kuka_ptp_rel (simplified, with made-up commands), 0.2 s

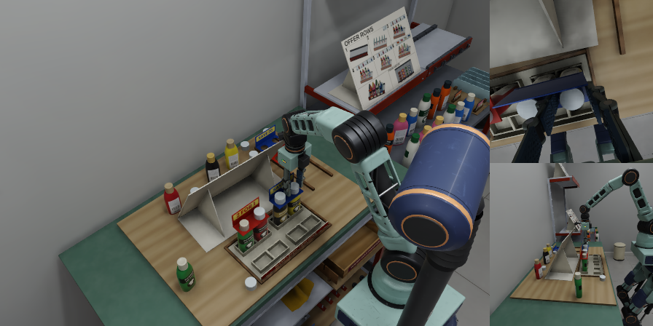R joints -22 24 -35 108 17 53 -22, 480 -55 156, 0 0 -100, 1 -100 0, 47. Torso joints 374. Base. Camera -199 662 1239, 57 -43 -70, -65 -76 -6

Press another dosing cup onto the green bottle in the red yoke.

PTP_REL {A1 -1.61, A2 -2.18, A3 -1.40, A4 -2.97, A5 -2.03, A6 5.06, A7 -0.90}
GRIP(52.9)
